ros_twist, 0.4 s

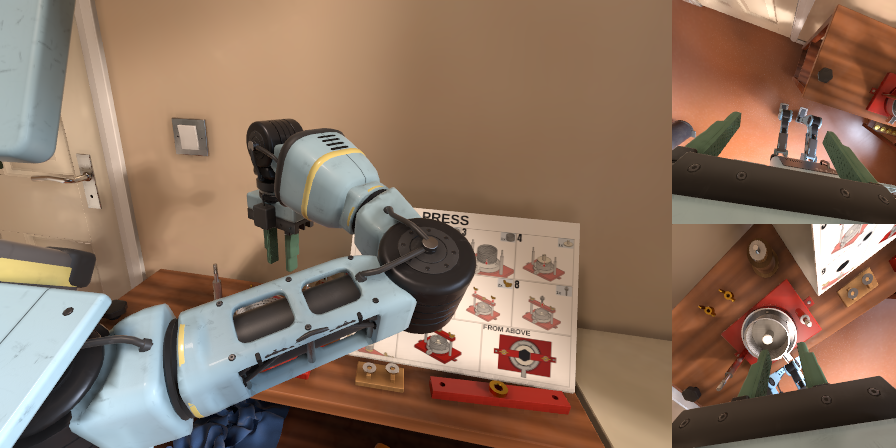R 438 -336 194, 3 -1 -100, -48 -87 0, 36. L 388 191 350, 0 0 -100, 0 -100 0, 110. Base. Camera -105 -489 484, 93 10 -36, 12 -99 4

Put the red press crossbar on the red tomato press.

right_twist: {linear: {x: -0.040, y: -0.220, z: -0.002}, angular: {x: 0.02, y: 0.02, z: -0.57}}
right_gripper: {position: 0.040}
left_twist: {linear: {x: 0.000, y: 0.000, z: 0.000}, angular: {x: 0.00, y: 0.00, z: 0.00}}
left_gripper: {position: 0.110}
cmd_vel: {linear: {x: 0.000, y: 0.000}, angular: {z: 0.000}}
